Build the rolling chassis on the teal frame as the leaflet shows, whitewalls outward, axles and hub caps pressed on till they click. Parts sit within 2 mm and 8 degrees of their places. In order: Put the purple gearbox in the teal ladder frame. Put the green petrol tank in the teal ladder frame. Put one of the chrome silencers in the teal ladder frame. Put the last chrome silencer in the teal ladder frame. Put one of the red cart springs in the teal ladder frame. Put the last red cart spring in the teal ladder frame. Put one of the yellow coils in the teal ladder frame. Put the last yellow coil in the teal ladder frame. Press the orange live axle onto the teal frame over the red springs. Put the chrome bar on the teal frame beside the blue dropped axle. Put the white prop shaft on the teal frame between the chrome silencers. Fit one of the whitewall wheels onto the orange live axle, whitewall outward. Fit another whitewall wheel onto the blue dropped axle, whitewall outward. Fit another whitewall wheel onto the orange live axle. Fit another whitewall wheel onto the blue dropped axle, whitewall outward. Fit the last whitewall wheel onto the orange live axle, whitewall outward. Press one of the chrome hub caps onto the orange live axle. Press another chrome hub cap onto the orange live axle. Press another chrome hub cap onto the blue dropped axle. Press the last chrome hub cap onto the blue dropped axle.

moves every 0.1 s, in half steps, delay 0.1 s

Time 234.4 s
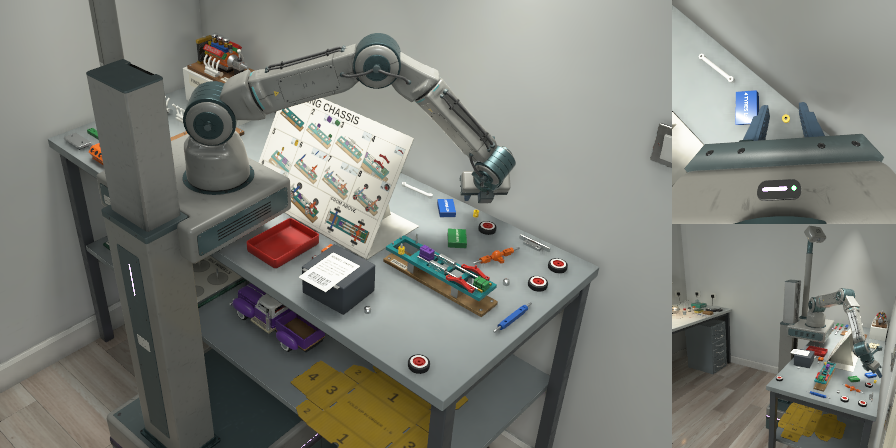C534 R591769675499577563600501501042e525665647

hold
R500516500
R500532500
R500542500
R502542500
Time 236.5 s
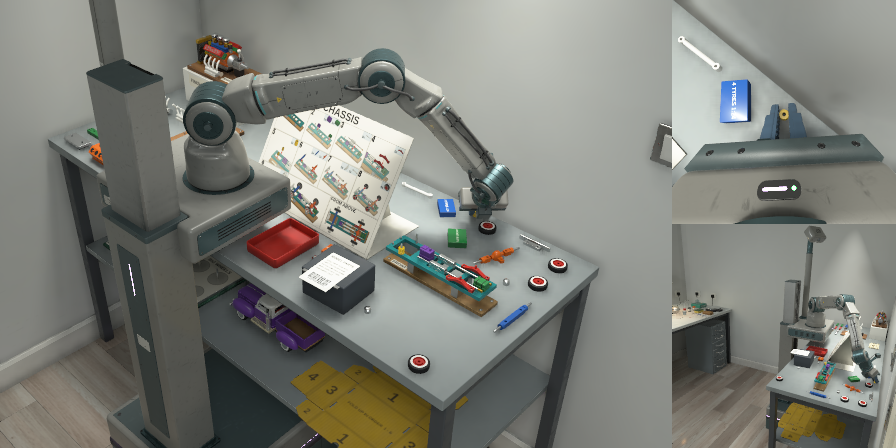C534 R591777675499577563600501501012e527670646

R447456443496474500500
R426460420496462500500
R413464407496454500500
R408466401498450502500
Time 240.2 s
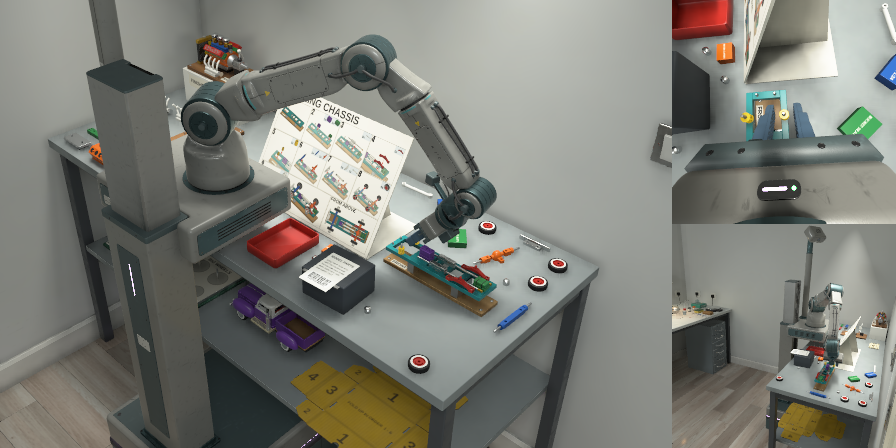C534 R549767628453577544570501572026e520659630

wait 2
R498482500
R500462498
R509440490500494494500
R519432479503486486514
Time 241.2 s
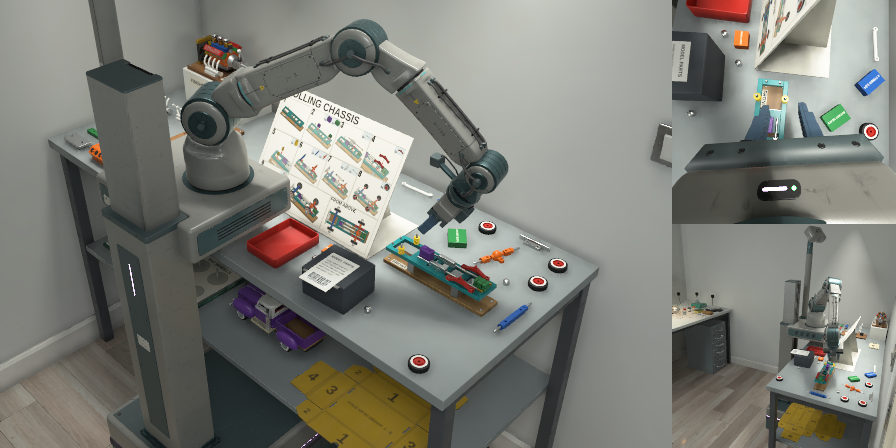C534 R558751617460585536548486586040e515651626

R568500426500444460500
R570502426500442460500
R568502426498442464500
R568504424494440466500
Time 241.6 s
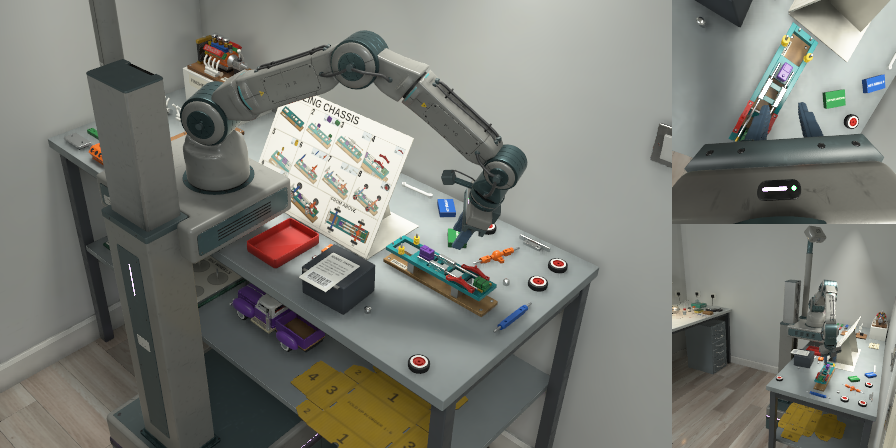C534 R573751602474594524504476597040e516657620

R568512424490440467500
R570522424488440471500
R566542428488440473500
R562560435487444475500
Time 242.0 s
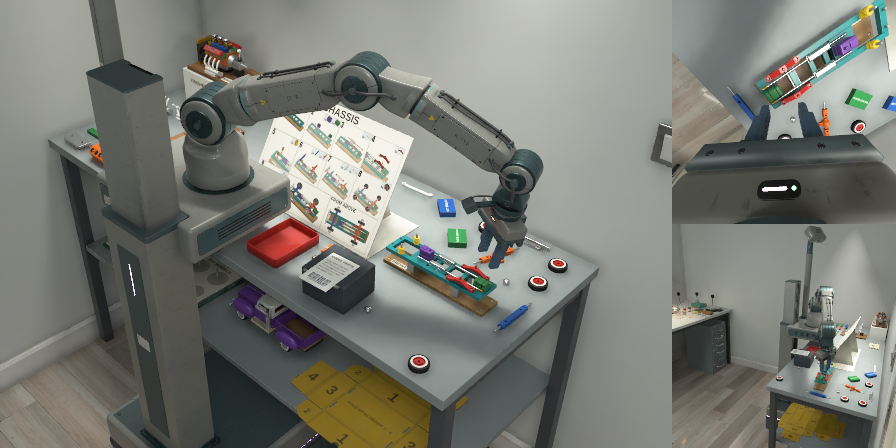C534 R588754586488599509458486590040e519668614

R547566449489458481500
R534562464491470487500
R521550479494482492500
R513536489496490496500
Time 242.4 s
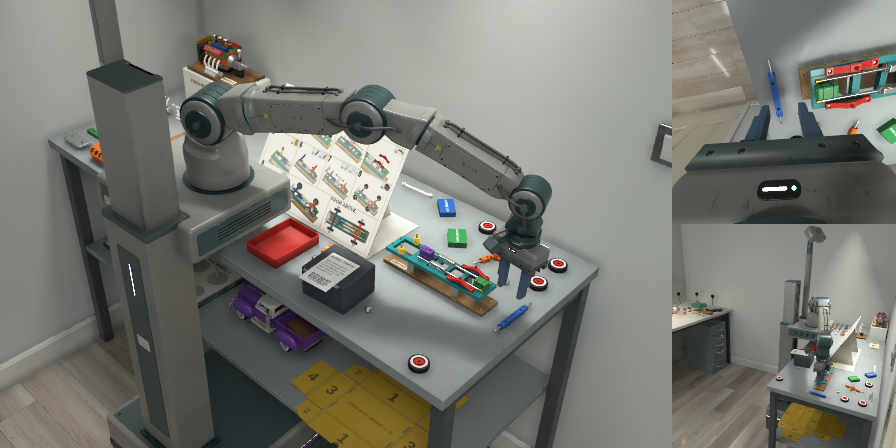C534 R597768576499600501432499573040e521682610

R506518494498496498500
hold
hold
hold
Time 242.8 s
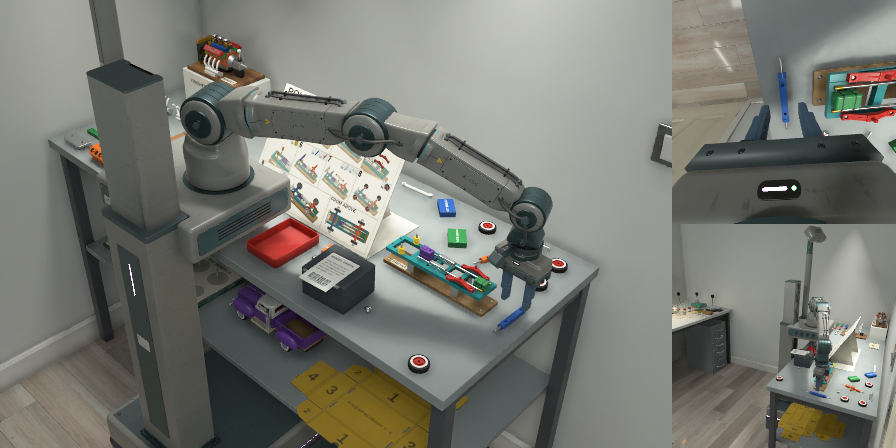C534 R598771575500600500431500572040e521685610

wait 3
R500516500
R500532500
R500544500
R502540500
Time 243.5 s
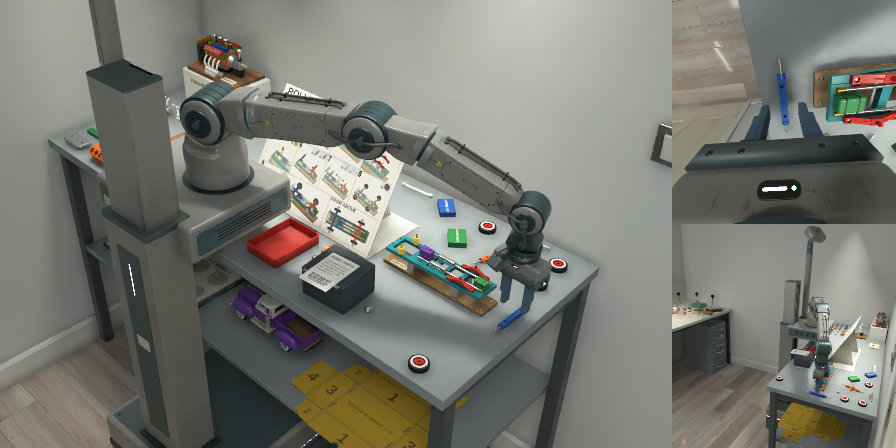C534 R598775575499600500431500572040e522689610

R500534502
R500526500498500500500
R500514500
hold
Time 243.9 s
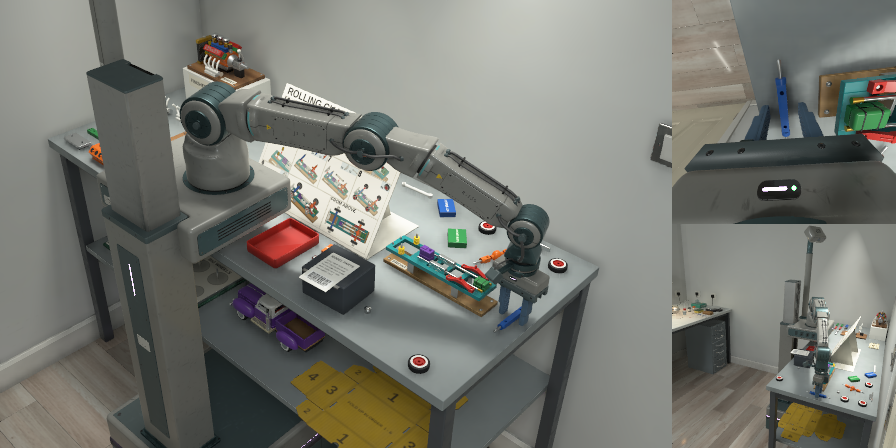C534 R598782576499600499431500572040e522693610

hold
R500500500500500500460
hold
hold
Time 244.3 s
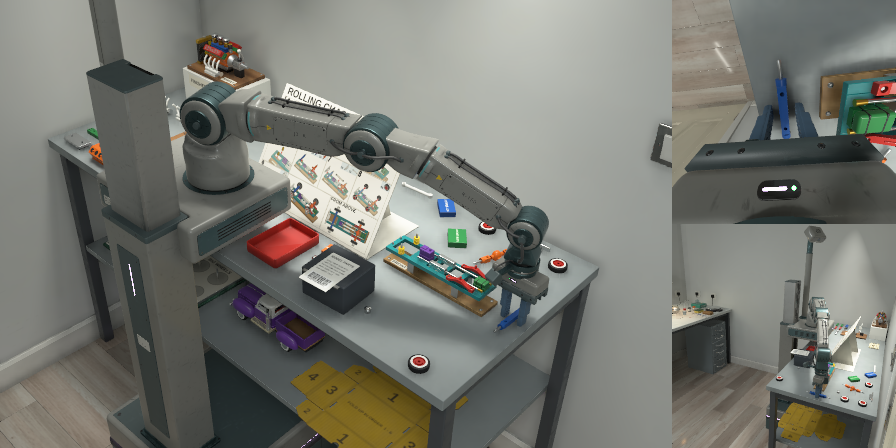C534 R598782576499600499431500572011e522694610

hold
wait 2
R500480500
R498460502
R489436509
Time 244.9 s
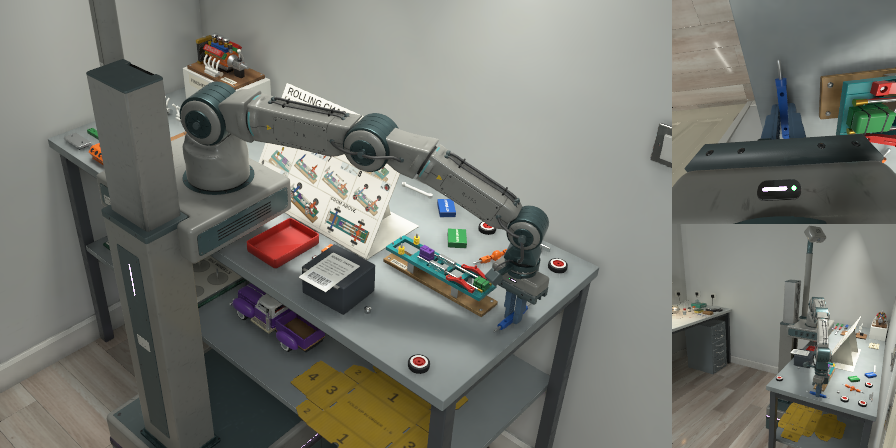C534 R598780576499600499431500572011e522690610

R479424519
R462416534
R445422551
R426444566502498500500
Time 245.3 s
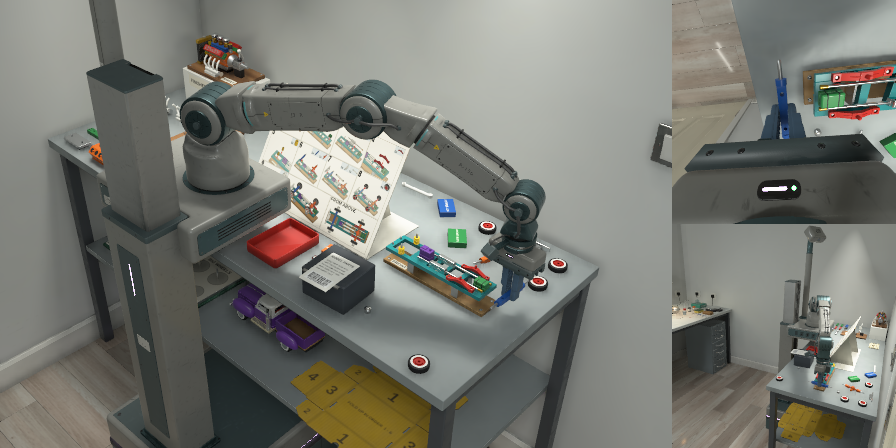C534 R592764580500600499431501572011e517664614

R416470575
R409490581502498502500
R409498583
R407500583500498502500
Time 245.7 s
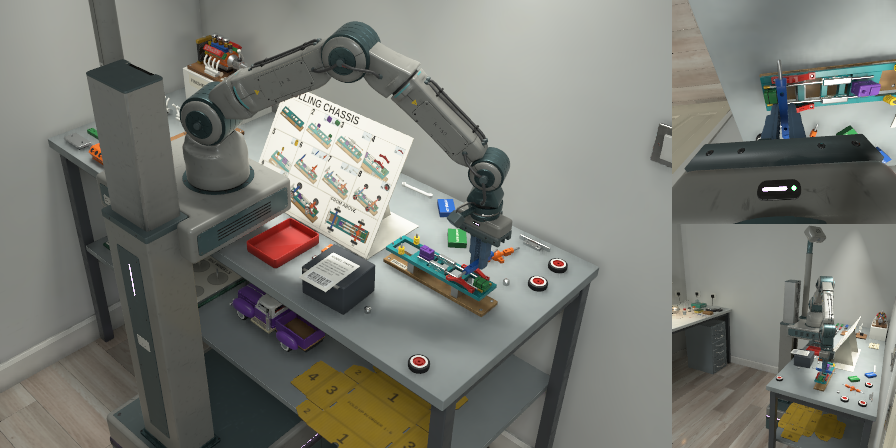C534 R575758596500600499430501571011e508642622

R407500581
R411500579
R416502575502498502500
R428504566
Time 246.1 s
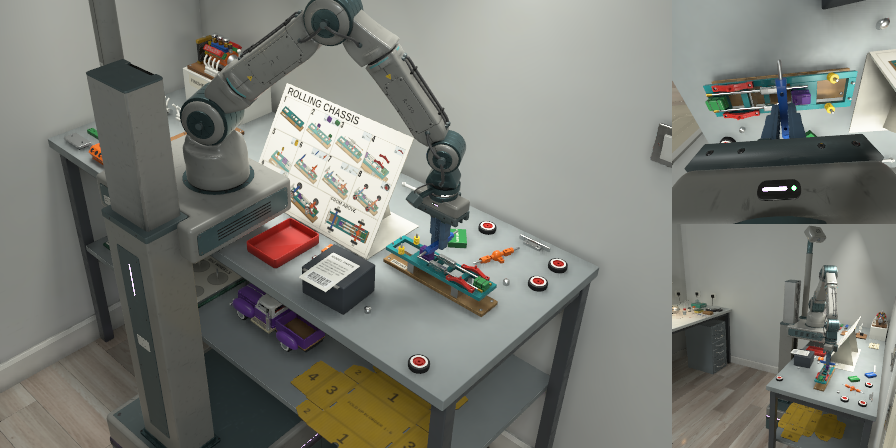C534 R556757612500600499429501571011e500630631

R443506553
R464514532
R483522515
R496516504500498500500
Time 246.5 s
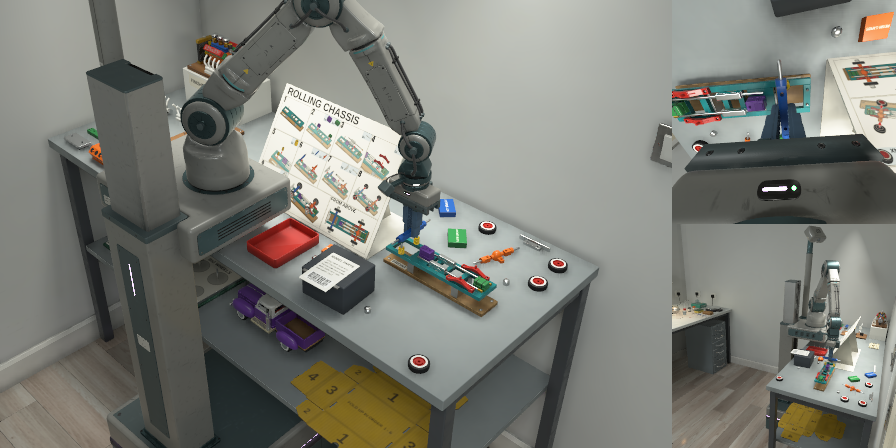C534 R545759621500600500429500570011e498627634

hold
R500500500500500500500
hold
hold
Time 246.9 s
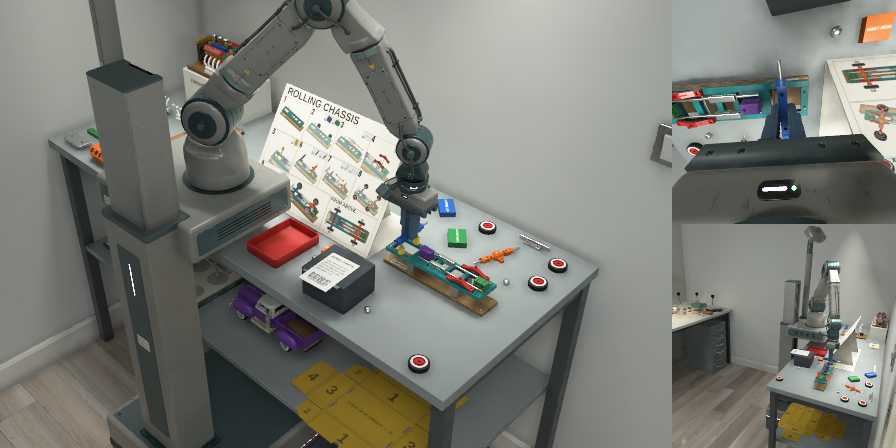C534 R545761622500600500429500570011e498627634

hold
hold
R500504500
R502508500500500502500
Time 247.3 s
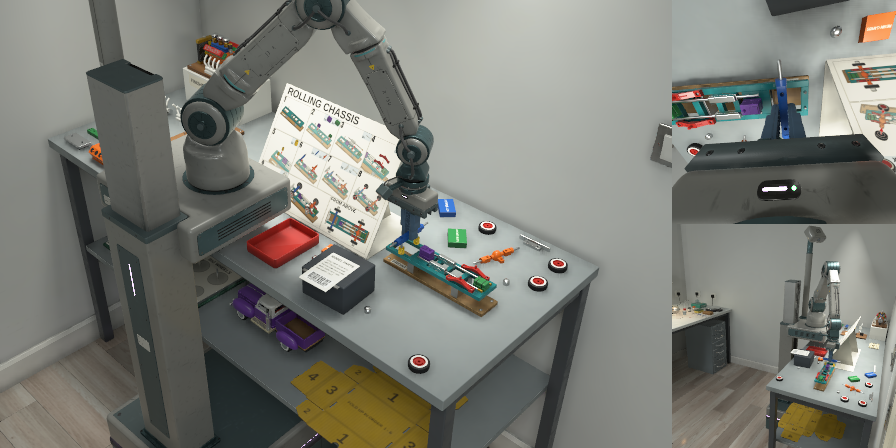C534 R545761622500600500429500570011e498628634

R502510500
R500508500
R500508500
R500510500
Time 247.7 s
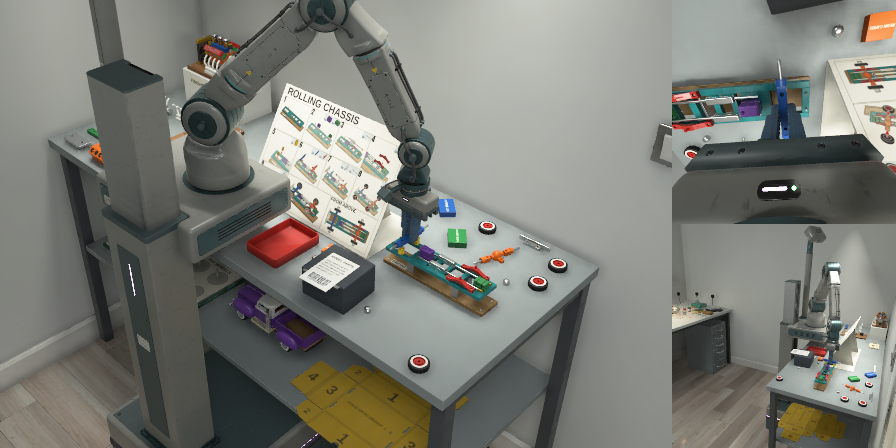C534 R546763622499600500429499570011e500629634

R500510500
R500508500
hold
R500504500
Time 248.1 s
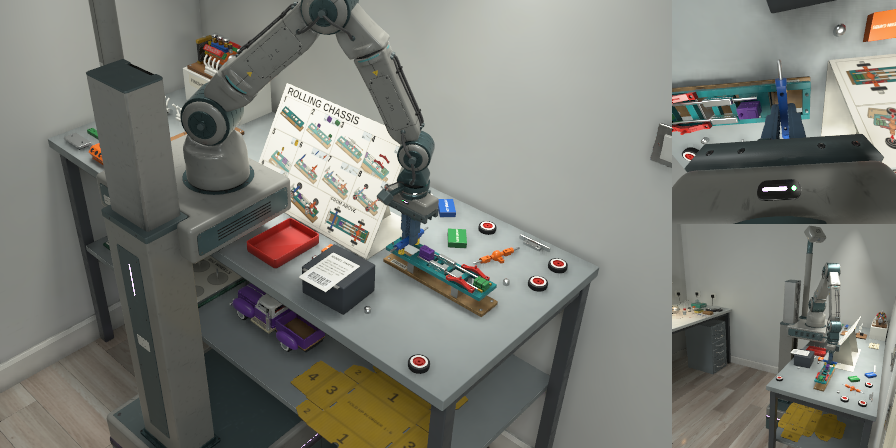C534 R546764622499600500429499570011e501630633

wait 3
R500510500
R498514500
R498520500
R498524500
R498528500
